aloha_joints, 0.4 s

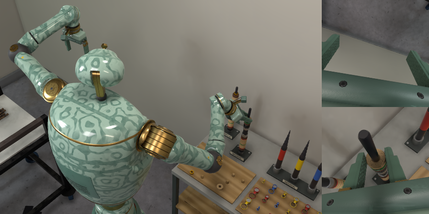R joints 37 27 -27 90 26 -107 -84, 595 -379 273, 54 -54 -64, -70 -72 1, 30. L joints 124 80 -100 103 153 -139 78, 372 460 478, 0 0 -100, 0 100 0, 110. Torso joints 433. Base. Camera -656 -718 1536, 60 40 -69, 55 -84 -1
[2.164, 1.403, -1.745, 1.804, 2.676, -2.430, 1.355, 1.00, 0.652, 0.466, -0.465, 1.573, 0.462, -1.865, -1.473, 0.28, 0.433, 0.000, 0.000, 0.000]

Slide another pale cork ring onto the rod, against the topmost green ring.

[2.163, 1.398, -1.746, 1.801, 2.676, -2.429, 1.355, 1.00, 0.643, 0.468, -0.482, 1.544, 0.450, -1.825, -1.471, 0.19, 0.432, 0.000, 0.000, 0.000]
